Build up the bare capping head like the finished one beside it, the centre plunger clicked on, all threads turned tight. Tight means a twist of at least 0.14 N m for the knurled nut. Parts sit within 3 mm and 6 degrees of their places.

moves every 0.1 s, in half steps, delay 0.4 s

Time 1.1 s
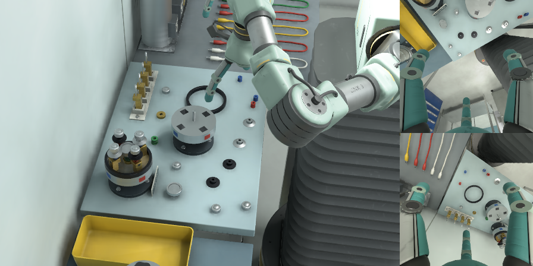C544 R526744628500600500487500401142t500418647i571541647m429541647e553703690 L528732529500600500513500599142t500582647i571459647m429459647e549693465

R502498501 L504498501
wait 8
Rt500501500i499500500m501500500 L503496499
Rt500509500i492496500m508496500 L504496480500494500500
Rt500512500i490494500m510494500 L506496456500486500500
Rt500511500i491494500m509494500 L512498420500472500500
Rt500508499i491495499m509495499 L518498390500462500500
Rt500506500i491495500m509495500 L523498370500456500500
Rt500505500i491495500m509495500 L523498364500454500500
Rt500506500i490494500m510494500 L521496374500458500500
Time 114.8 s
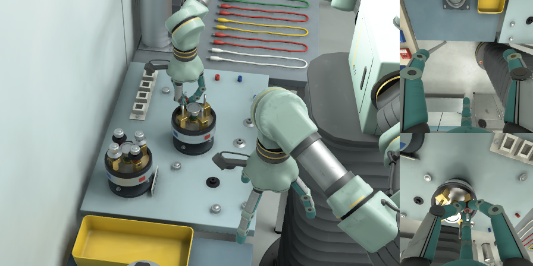C544 R494782575500600500538500593008t500490646i511506646m488508646e529709634 L535731443500600500459500591142t500582647i571459647m429459647e584701403

R503450503t500497500i502501500m498501500
R508428507500498500500t500497499i503502499m497502499
R520422515t500491500i507505500m493504500
R551442536500494500500t500491500i506504500
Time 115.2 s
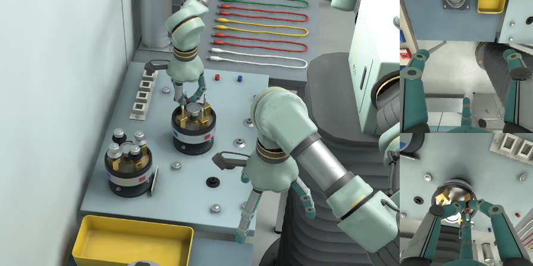C544 R494782575500600500538500593011t500489646i512507647m487508646e529708634 L535731443500600500459500591142t500582647i571459647m429459647e584701403

R581474559498492499500m497501501
R607512578498490499500i502501500
R616536588500488500500
R619554586501488498500
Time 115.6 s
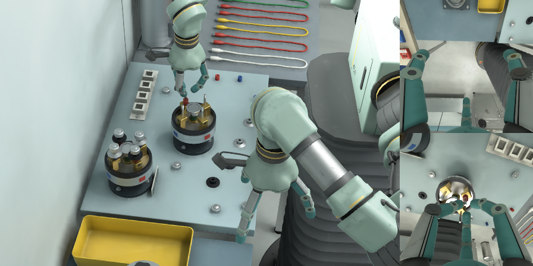C544 R495771576500600500537500593022t500483646i516510646m483511646e530703636 L535731443500600500459500591142t500582647i571459647m429459647e584701403

R617564584501488498500
R614572581501490498500
R612578580501490498500
R609580577500490500500
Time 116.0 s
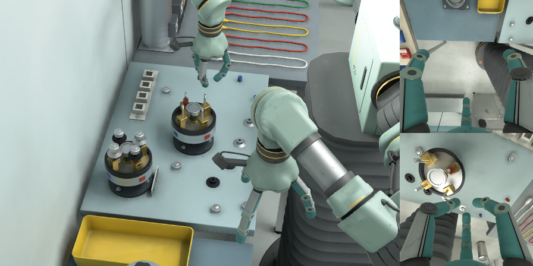C544 R509772586500600500533500594028t500478646i519511646m481511647e539702649 L535731444500600500459500591142t500582647i571459647m429459647e584701403

R604582573500490500500
R588580564500492500500
R569572551500494500500
R544560532
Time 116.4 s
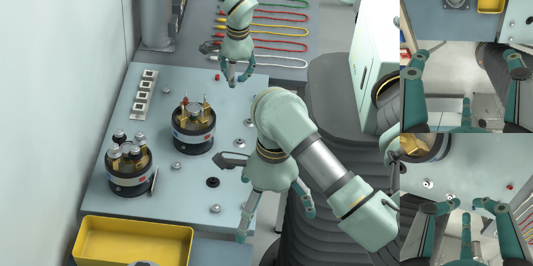C544 R529785601500600500526500597028t500478646i519511646m481511647e550708664 L535731443500600500459500591142t500582647i571459647m429459647e584701403

R524546517
R511532506500498500500
R504520501
hold
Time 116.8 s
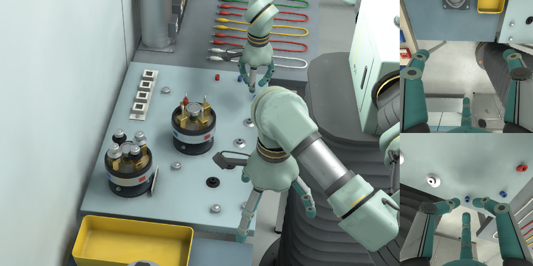C544 R543797611500600500522500598028t500478646i519511646m481511647e562716674 L535731444500600500459500591142t500582647i571459647m429459647e584701403

hold
hold
hold
hold
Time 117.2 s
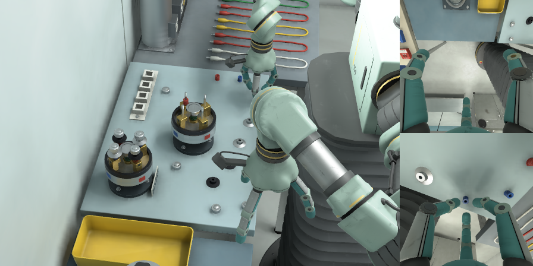C544 R545803612500600500521500598028t500478646i519511646m481511647e564720675 L535731444501600500459500591142t500582647i571459647m429459647e584701403

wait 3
R501518498t500504500i496497500m504497500
R499536496
R499542496t500504500m505497500
R499530497t500504500i496498500m505498500
R502516501t500504500i496498500m505498500
